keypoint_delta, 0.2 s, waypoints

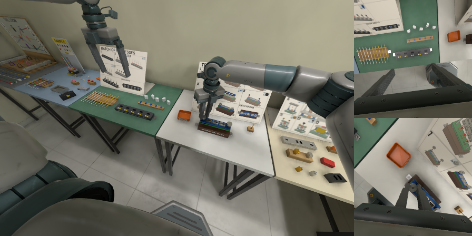R 146 456 448, 0 100 0, 95 0 31, 25. L -289 251 537, 0 100 0, 94 0 -35, 128. Camera 1322, 0 73 69, 100 0 0

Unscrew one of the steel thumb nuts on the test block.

R499500499487500519515500482 L500500500
